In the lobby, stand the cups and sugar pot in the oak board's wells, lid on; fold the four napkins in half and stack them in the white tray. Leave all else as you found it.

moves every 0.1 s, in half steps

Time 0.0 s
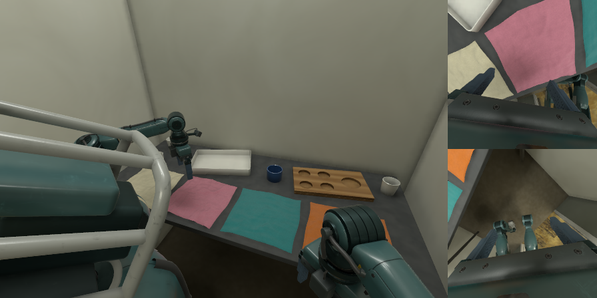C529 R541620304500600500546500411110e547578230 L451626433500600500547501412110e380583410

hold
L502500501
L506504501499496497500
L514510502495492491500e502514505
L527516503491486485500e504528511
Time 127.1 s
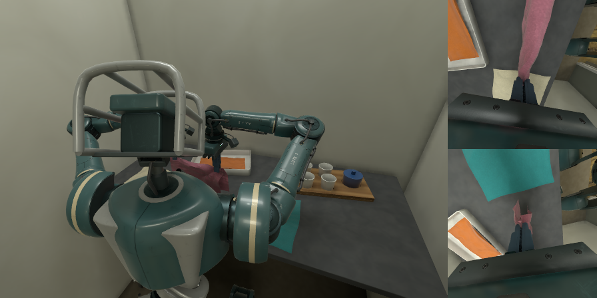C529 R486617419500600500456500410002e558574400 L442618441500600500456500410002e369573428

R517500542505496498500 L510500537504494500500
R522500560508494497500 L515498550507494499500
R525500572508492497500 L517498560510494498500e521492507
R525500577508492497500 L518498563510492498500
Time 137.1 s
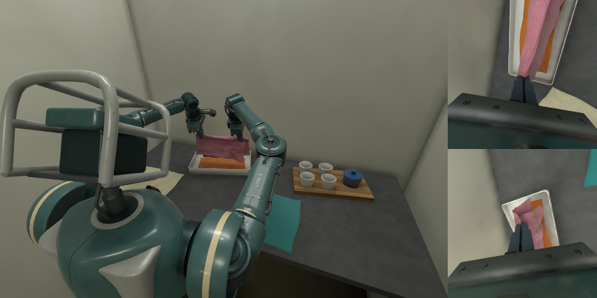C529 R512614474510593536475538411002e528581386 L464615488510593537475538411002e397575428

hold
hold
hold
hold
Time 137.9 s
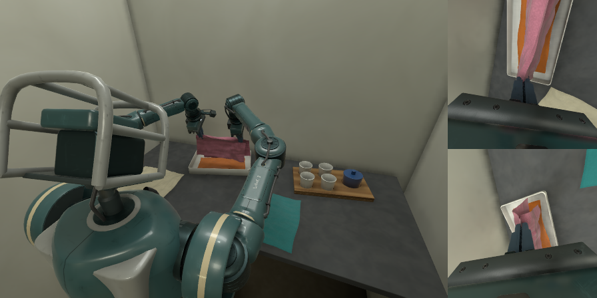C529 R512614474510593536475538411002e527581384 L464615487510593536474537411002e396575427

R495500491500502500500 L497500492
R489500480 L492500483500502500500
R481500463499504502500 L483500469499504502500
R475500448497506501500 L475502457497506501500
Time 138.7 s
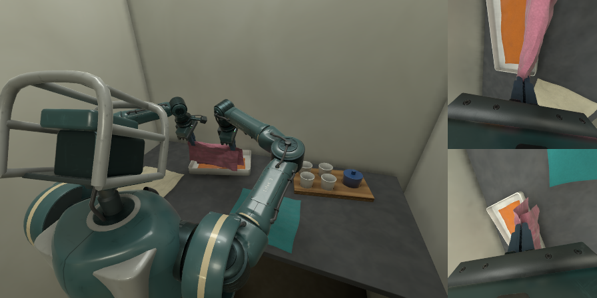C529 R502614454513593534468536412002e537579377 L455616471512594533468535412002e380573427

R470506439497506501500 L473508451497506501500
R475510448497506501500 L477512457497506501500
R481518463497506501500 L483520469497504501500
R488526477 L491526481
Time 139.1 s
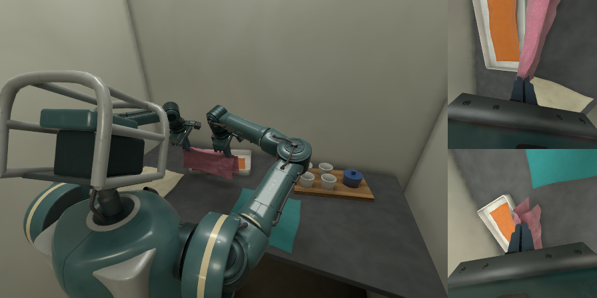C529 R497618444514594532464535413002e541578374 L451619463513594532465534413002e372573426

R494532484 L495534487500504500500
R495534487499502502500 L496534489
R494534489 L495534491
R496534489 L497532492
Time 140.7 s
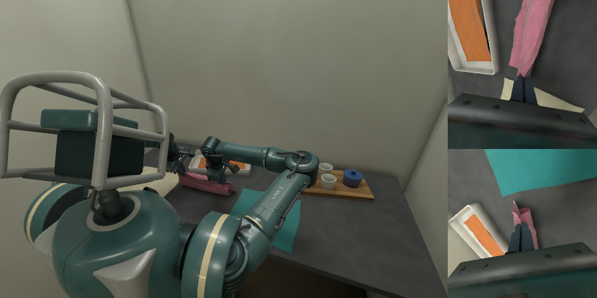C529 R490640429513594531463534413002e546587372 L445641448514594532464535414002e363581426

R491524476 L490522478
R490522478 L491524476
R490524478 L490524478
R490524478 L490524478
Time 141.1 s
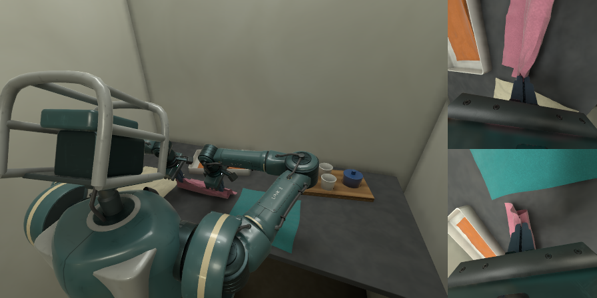C529 R488645424514594531463534413002e547588372 L443646443514594532464535414002e361583426

R490524478 L492524479
R492524479 L492526479
R492526479 L492526479e496504500
R492526479 L492526479e496504500
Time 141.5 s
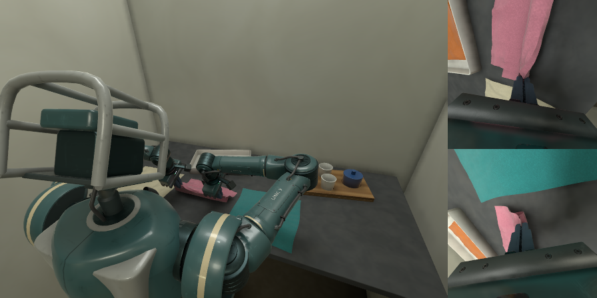C529 R486651419514594531463534413002e547591373 L441652439514594532464535414002e360585426

R493524482 L493524482e497506501
R494522484 L492524483497500501500
R494518489 L494518489
R497512492 L497512492
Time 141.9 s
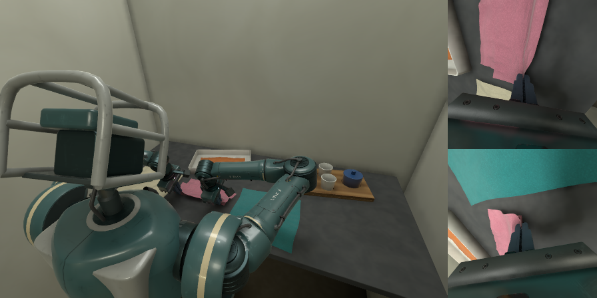C529 R485655417514594531463534413002e547593373 L439656436513594531464534413002e360586426

hold
R501502498
hold
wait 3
R499498502
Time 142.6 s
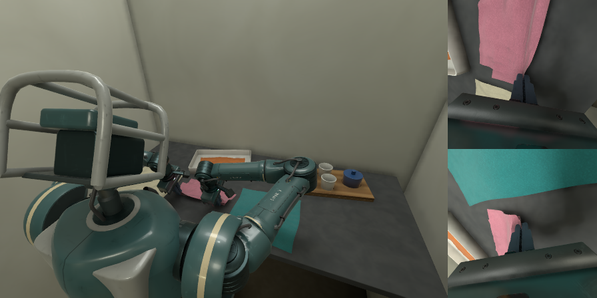C529 R485655416514594531463534413002e547593373 L439656435513594531464534413002e360587426

hold
hold
hold
R500500500500500500510 L499502502500500500510
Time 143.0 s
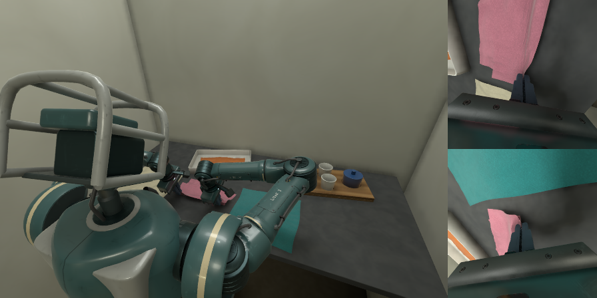C529 R485655416514594531463534413003e547593374 L439656435513594531464534413003e360587426

R500500500500500500508 L499502502500500500508
hold
hold
R500500500500500500508 L500500500500500500508
hold
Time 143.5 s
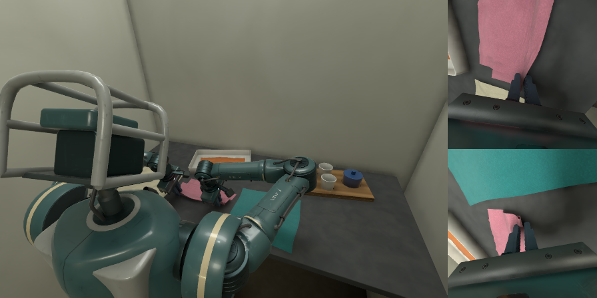C529 R485655416514594531463534413010e547593374 L439656435513594531464534413011e360587426

hold
hold
hold
hold
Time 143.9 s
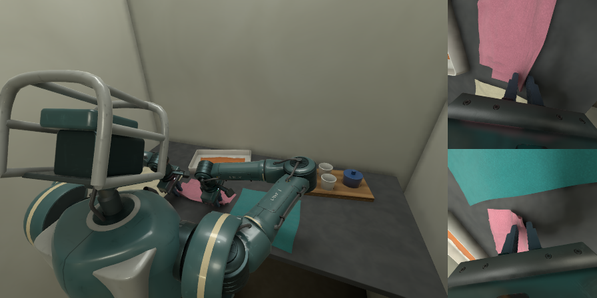C529 R485655416514594531463534413018e547593374 L439656435513594531464534413018e360587426

R500496500 L501496498
R499490497 L499490497
R498482495 L497482492
R497474492 L495474491
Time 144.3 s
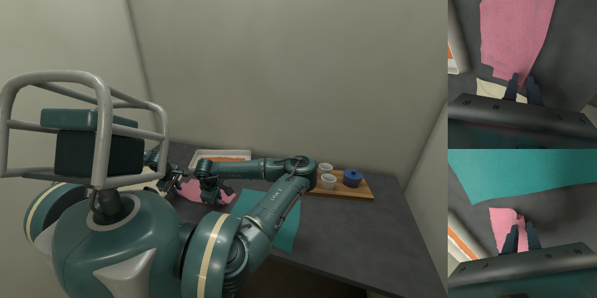C529 R484652415514594531463534413018e547592373 L439654434513594531464534413018e359586426

R498470490 L495470491
R497468492497500501504 L498468495497500501504
R499468502492500503500 L502468501492500503500
R506468511487500505506 L506466511487500505510
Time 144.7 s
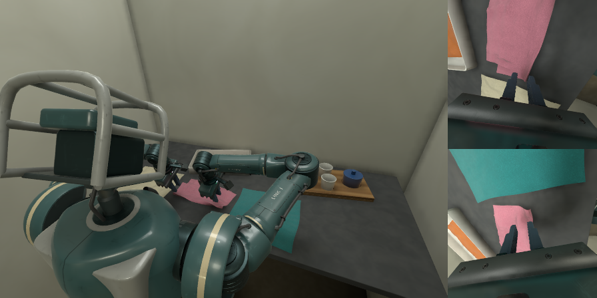C529 R484645415512595528463530412026e547589372 L439647434512595528463530412026e358583425

R512472523482500507500 L510470522481500509500
R515476531478500510504 L513476530478500510503
R520486535476500509500 L520486535478500510500
R523498536478500510503 L523496536479500508503
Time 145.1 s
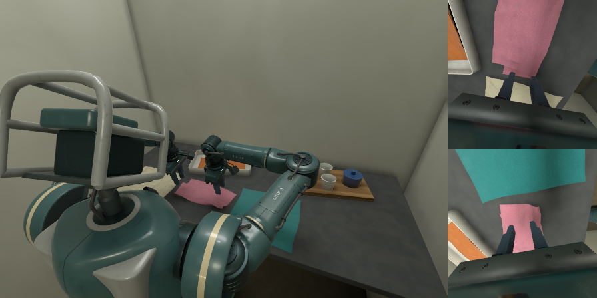C529 R488641421505599512461513409035e547588372 L442642440505599512462513409035e364582426

R523506536481500509500 L525504537481500509500e546504514
R524510535482500507500 L523508536483500508500e547504512
R517508527488500503500 L517508525487500505500e535506509
R510506517493500501500 L511506516492500503500
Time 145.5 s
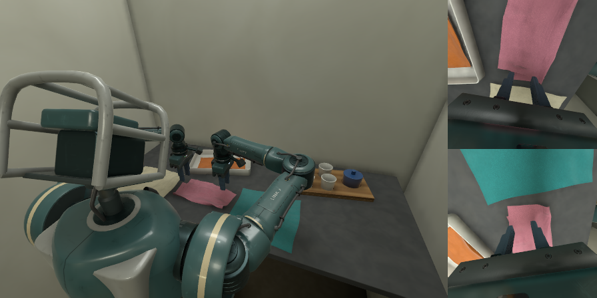C529 R492643428500600501461501408035e545591375 L446644446500600500461500408035e373583429

R506502507497500501500 L505502509
hold
hold
hold
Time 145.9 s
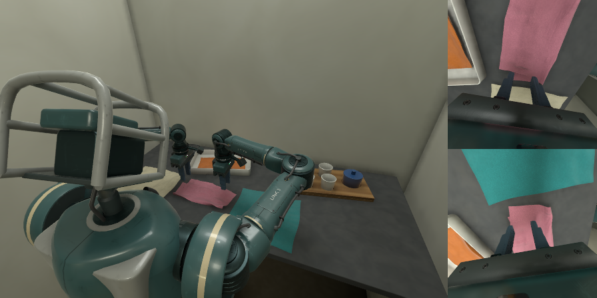C529 R492643428500600500461500408035e545592375 L447644447500600500461500408035e374583429

R497504497 L497504497500500500504
R494508489 L495508491500500500510
R487514479503500499500 L492516483
R484518471505500498500 L490522478500500500508
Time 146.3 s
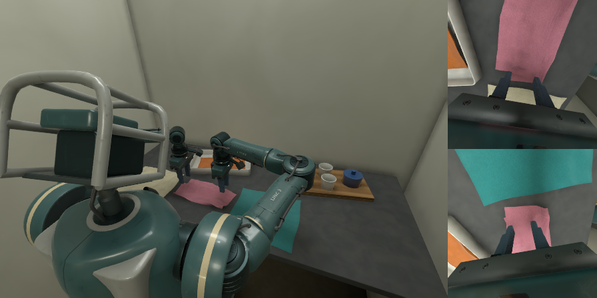C529 R490645425501600501461501408035e545592374 L446646445500600500461500408049e373584429

R480524465505500498500 L485528474
R479526463505500498500 L485530474500500500507
R477526464505500498500 L486528477
R480524465505500498500 L487526479
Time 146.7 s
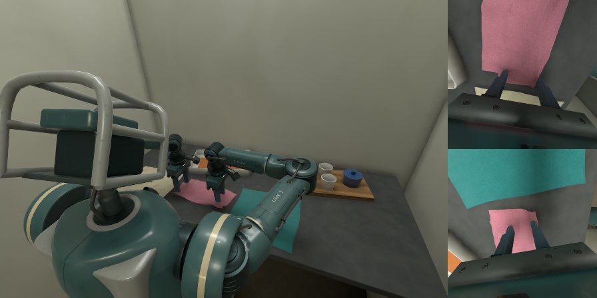C529 R486650417503600506461506408035e547594373 L443652440500600500461500408059e370586429

R482524470505500498500e500502500 L490522483
R486522477 L494520489
R491518485 L496516494
R497518492500500500500 L499516497
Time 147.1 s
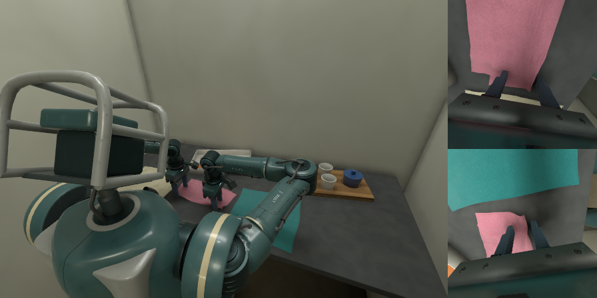C529 R484655413503600508461508408035e547595373 L441656437500600500461500408059e368588429

R499516497 L500514500
R500514500 L500512500
R500510500 L500508500e504496500
R500508500 L500506500
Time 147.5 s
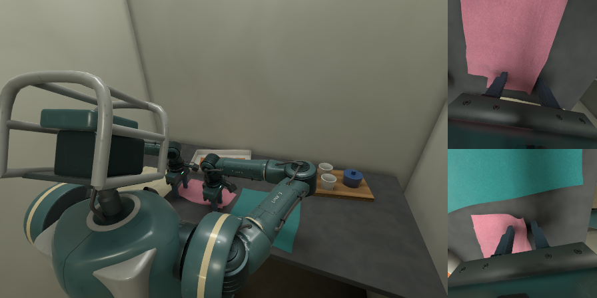C529 R484658413504600508461508408035e547596373 L441659437500600500461500408059e369589429

hold
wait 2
R500502500 L500502500
R500504500 L500504500
L499504497
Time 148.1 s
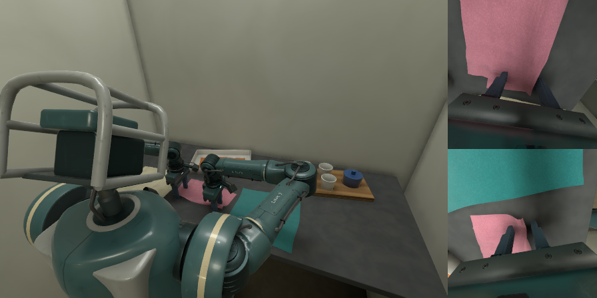C529 R484658413503600508461509408035e547597373 L441659437500600500461500408059e369589429

L496504494
L495502491
L493502491
L495502491
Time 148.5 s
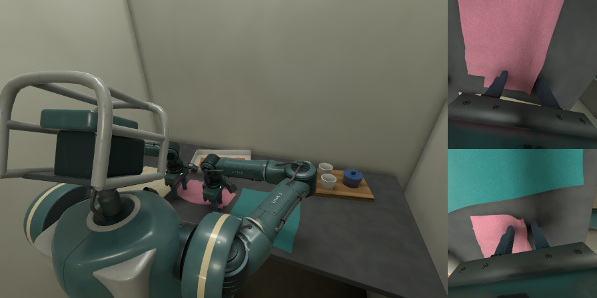C529 R484658413503600508461508408035e547597373 L440659436500600501461501408059e368589429

L495502491
L495502491
L493502491
L495502491
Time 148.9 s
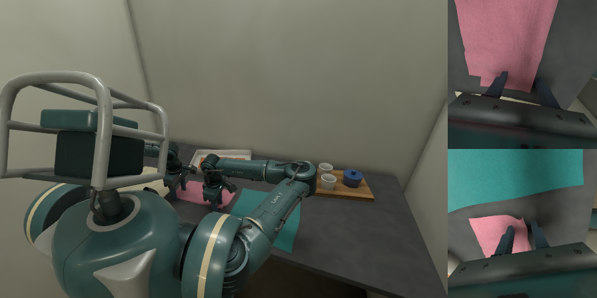C529 R484658413503600508461508408035e547597373 L439659434500600501461501408059e367589429

L495502491
L496502494
L495502496
hold
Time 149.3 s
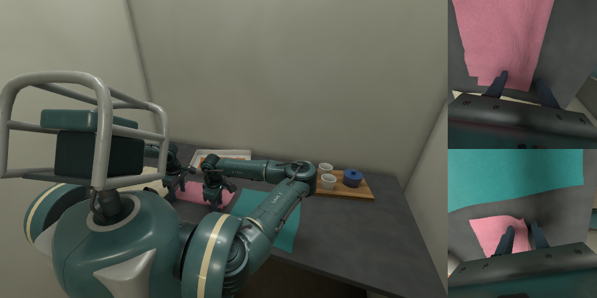C529 R484658413503600508461508408035e547597373 L439659433500600501461501408059e366589429

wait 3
R499504502 L499504497
L497504497
L493502495
R497504501 L493502495
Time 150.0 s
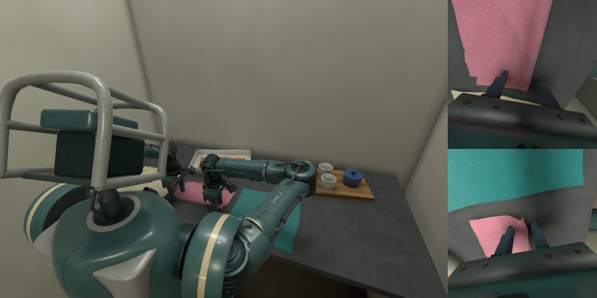C529 R484658413503600507461508408035e547597374 L438659433500600501461501408059e365589428

R497504503 L494502493
L492502492
R495504502 L492504494
R494504504 L492504494
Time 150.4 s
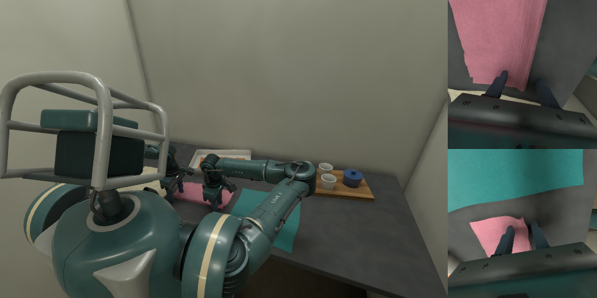C529 R483658413504600507461508408035e547597374 L437659431500600501461501408059e364589428

R494504504 L492502494
R494504504 L492502494
hold
R495504502 L496504498
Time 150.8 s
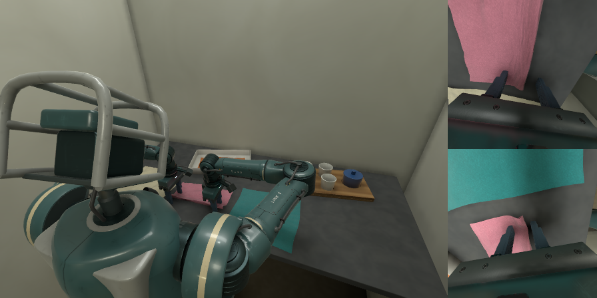C529 R483658413504600507461508408035e546597374 L436659430500600501461501408059e362589428

hold
hold
L498494499
R497504501499500502500 L498486499500500500493
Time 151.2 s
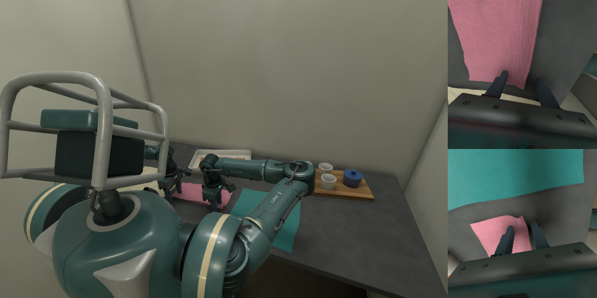C529 R483658413504600507461508408035e546597374 L435658430500600500461500408059e362588428

L503486497503500499500
R498504499499502502500 L507490494503500499493
R498504499497502501500 L507496494503500499493
R498504499497500501500 L507500494503500497493
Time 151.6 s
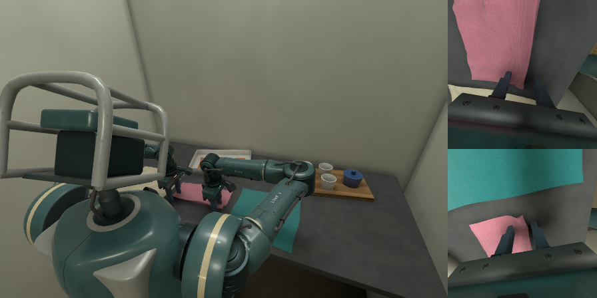C529 R483658413503600505461506408035e546597374 L436656429501600503461503408042e362587427

R500504500497500501500 L504508495503500499493
L503512499500500500492
R501504498497500501500 L500514500
R501502498497500501500 L500512500
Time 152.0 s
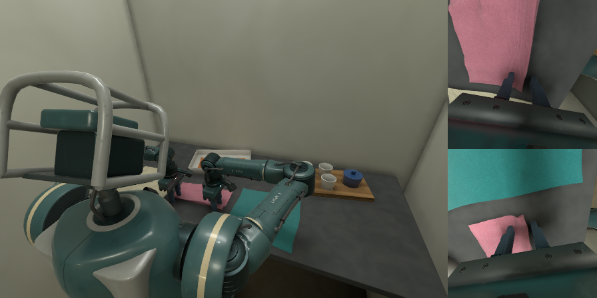C529 R483658413502600504461504408035e546597374 L437659429501600503461503408034e363588428

hold
hold
hold
R502502501500500500495 L501502503500500500496
R503502503 L503502503500500500492
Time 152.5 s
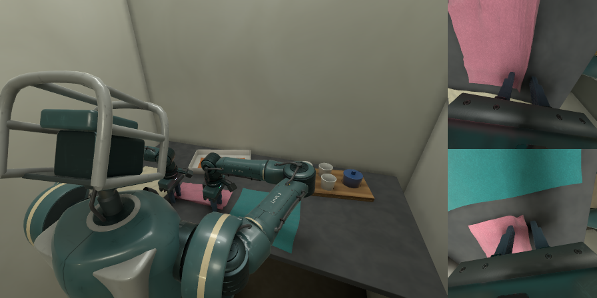C529 R483658413502600504461504408031e547598374 L437659429501600503461504408028e363589428

R502502505500500500493 L502502505
R502502505499500502492 L501502503500500500496
R502502505 L502502505
R502504505500500500496 L502502505498500499496
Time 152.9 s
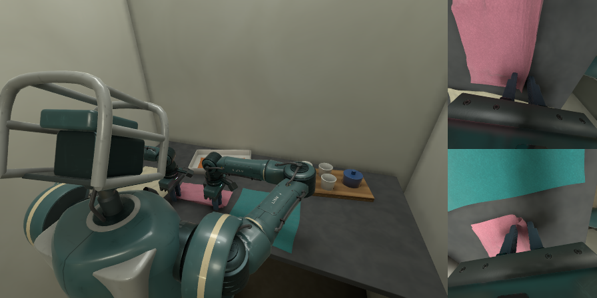C529 R483658414501600503461503408019e547598374 L437659430501600504461504408018e363589428

R502504505 L502502505
R502504505500500500494 L502502505500500500495
R503504508 L501502507
R502504505500500500496 L501502507500500500496
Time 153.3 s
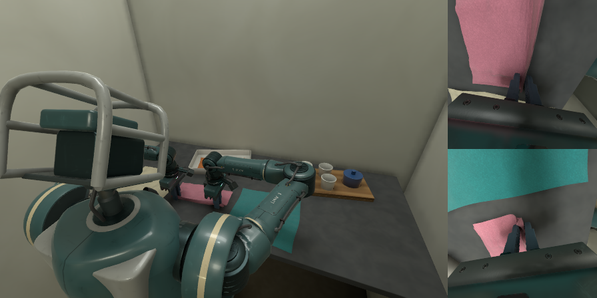C529 R484658415501600504461504408009e547598374 L438659431501600503461504408009e364589428

R503504508 L503504508
R503504508498500499497 L503504508500500500497e506494501
R503504508 L502502510
R503504508500500500497 L502504510500500500497
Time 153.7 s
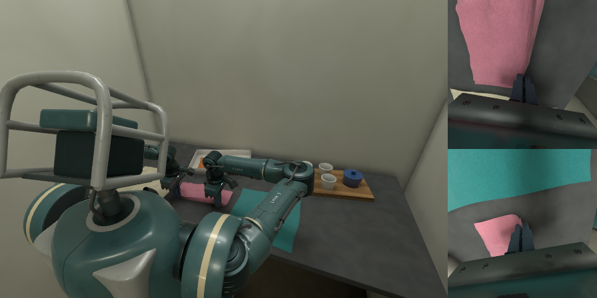C529 R484658416502600503461503408002e546598375 L438659432501600503461503408002e364588428

hold
hold
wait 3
R503500503500492500500 L501500503500492500500
R502492505500486500500 L502494505500486500500
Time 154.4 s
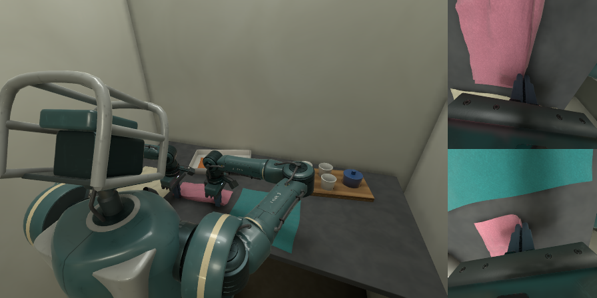C529 R484658417501600503463503407002e546598375 L438659432501600503463503407002e365588428

R502482505499490502500 L502484505498488499500
R500474504497496501500 L501474503497496501500
R501468503 L501468503
R502466505497500501500 L502466505497500501500
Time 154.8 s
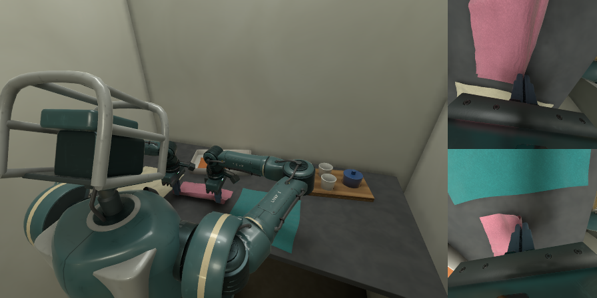C529 R485653418501600502468502405002e546596374 L439654433501600502467502406002e365586428

R504464506497500501500 L502464505
R503462508 L502462505497500501500
R503460508498500499500 L503458508
R505458509 L504458511
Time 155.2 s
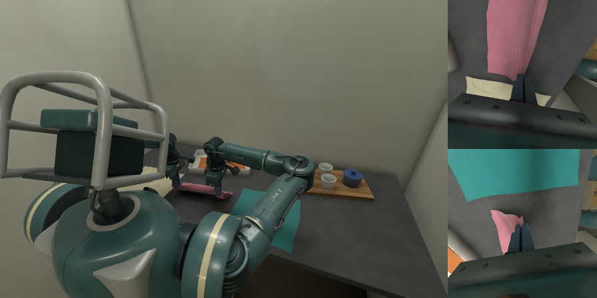C529 R485645419500600500468500405002e545592375 L439646434500600500467500405002e365583427

R504454511 L506456511e504478495
R504454511 L504454511e507474494
R504452511 L503452508
R503450508 L503448508
